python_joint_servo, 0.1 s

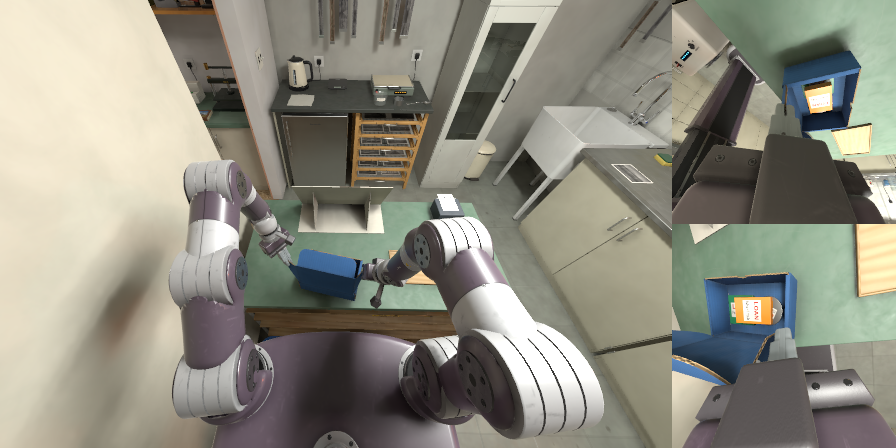R joints -6 -6 87 86 137 17 -125, 385 -108 1035, 39 24 -89, -2 -96 -27, 0. L joints 6 52 6 98 22 40 24, 431 174 1053, -22 -26 -94, 75 -67 1, 2. Torso joints 921. Base. Head 0 52. Camera 19 1 1790, 62 0 -79, 0 -100 0
right.servo_j([-0.111, -0.103, 1.523, 1.503, 2.388, 0.290, -2.175])
right.gripper.move(0.000)
left.servo_j([0.104, 0.906, 0.102, 1.716, 0.376, 0.703, 0.412])
left.gripper.move(0.002)
torso.move(0.921)
base.move(0.000, 0.000, 0.000)
head.move(-0.001, 0.902)

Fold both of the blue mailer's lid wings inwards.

right.servo_j([-0.204, -0.169, 1.635, 1.429, 2.662, 0.258, -2.308])
left.servo_j([0.043, 0.975, 0.039, 1.653, 0.265, 0.785, 0.318])
left.gripper.move(0.000)
torso.move(0.923)
